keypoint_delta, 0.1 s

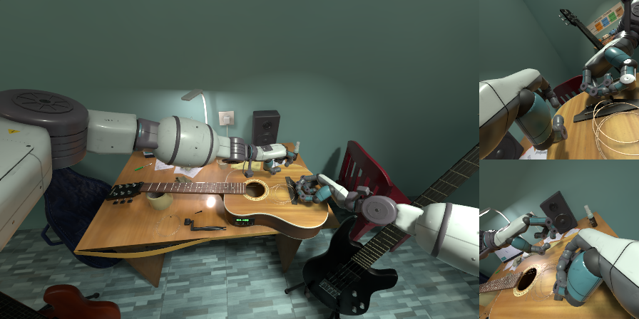R 218 525 432, -90 43 8, 10 4 99, 0, tips 24 48 132, 29 66 135, 9 55 85. L 184 504 542, 48 86 17, -81 51 -30, 7, tips 24 -39 133, 27 -78 135, 9 -55 93. Base. Head -6 40. Camera 635, 0 64 76, 100 0 0

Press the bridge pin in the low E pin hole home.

R499490499500500500500500500t501508496i501494496m500500501 L500500500503497501496502498i500500500m500500500 B500500500 E500500
